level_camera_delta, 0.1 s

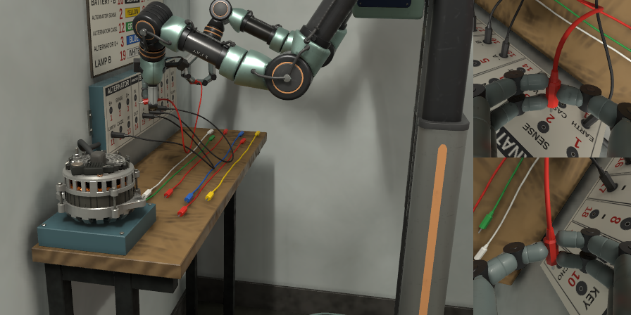R -129 311 1752, -36 90 -23, -79 -43 -43, 7, tips 0 -12 129, 12 11 130, -12 11 130. L -207 296 1395, -12 86 50, 17 51 -84, 7, tips 0 13 128, 12 -11 130, -12 -11 130. Base. Camera 501, 0 30 95, 100 -1 0

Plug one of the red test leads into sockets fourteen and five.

R499479493495489506493t500516489i500486493m500486492 L506527537505517506493t500485490i500514492m500514493 B500500500
